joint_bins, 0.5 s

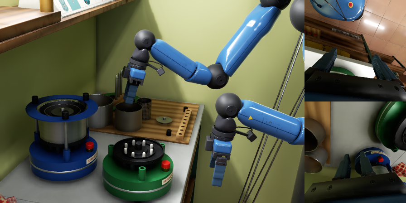R joints -18 28 95 0 -109 1, 592 -45 214, 22 7 -97, -30 95 0, 28. L joints 6 -25 135 0 -106 -6, 282 235 100, 6 0 -100, 0 100 0, 94. Torso joints 731. Base. Camera 429 1271 719, 5 -93 -36, -100 -8 5

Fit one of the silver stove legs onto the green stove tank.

175 127 138 133 127 110 76 128 128 128 128 128 128 255 128 128 128 128
